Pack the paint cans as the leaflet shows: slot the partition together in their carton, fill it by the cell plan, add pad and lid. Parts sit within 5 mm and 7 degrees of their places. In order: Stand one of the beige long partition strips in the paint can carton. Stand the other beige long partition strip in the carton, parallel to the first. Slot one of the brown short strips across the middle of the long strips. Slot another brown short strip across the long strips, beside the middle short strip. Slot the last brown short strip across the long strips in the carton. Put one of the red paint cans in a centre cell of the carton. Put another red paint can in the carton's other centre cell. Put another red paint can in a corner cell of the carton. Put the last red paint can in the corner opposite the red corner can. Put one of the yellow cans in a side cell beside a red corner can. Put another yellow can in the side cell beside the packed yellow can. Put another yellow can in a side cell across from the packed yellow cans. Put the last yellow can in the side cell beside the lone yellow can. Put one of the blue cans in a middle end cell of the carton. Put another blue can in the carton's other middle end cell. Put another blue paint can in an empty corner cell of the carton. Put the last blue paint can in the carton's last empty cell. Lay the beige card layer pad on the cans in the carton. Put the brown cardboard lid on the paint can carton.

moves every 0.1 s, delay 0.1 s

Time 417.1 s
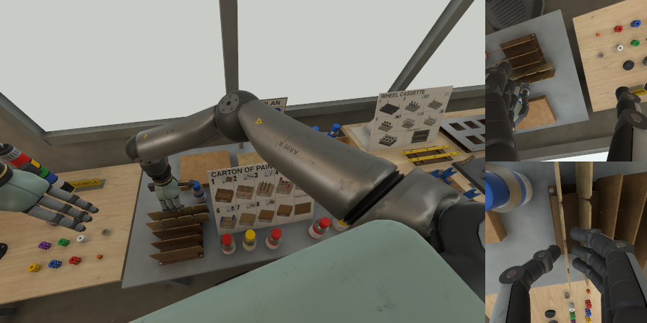C552 R431666327502599490515490402013t500484645i523514647m500514647r477514647e495558321 L383607295500600500402500519126t500576645i523426647m500426647r477426647e357520228

R504509498500499500500
R505518498
R504520498500499500500
R502516499e497518494
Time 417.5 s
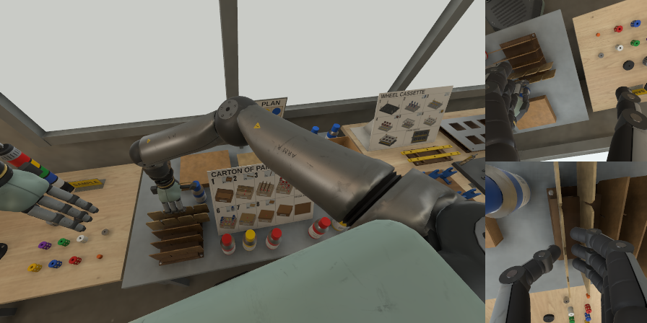C552 R432671327502599490516490402013t500484645i523514647m500514647r477514647e495561321 L383607295500600500402500519126t500576645i523426647m500426647r477426647e357520228

R502514498e497518494
R502513499
R502507499
hold
